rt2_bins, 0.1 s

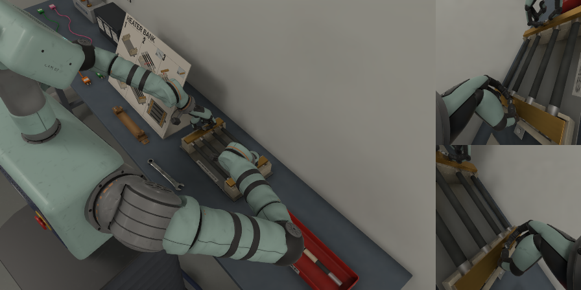R 452 -145 59, 0 0 -100, 100 8 0, 5, tips 15 27 90, 16 51 92, 6 37 53. L 487 88 60, -1 0 -100, -81 59 1, 6, tips 14 -26 90, 16 -52 92, 6 -38 53. Base. Camera -108 -540 1011, 46 44 -77, 68 -74 -1

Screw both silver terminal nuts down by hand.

0 129 128 129 128 129 165 222 128 128 128 128 130 128 128 128 128 127 128 128 129 128 162 224 128 129 128 128 127 128 128 128 128 128 128 128
